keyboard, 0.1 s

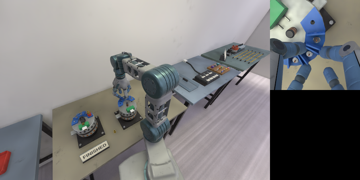R -88 506 494, 0 100 0, -52 0 85, 52, tips 0 -34 159, 23 0 157, 0 37 157, -24 0 158. Base. Camera 692, 0 68 73, 100 0 0

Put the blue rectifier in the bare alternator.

> f2 x15
